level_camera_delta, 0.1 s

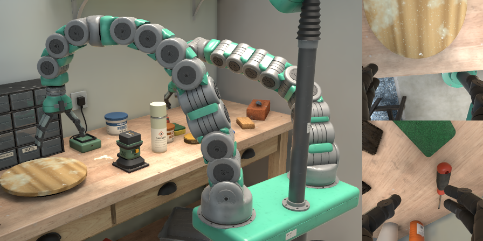R -26 569 2029, -4 92 39, -100 -4 1, 64, tips 0 -41 145, 12 40 146, -12 40 146. L -400 475 1320, 0 100 0, 81 0 58, 126, tips 0 75 145, 12 -74 147, -12 -74 147. Camera 681, 0 30 95, 100 1 0

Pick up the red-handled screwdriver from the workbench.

R469521517501500501501t500500500i500500500m500500500 L500500501
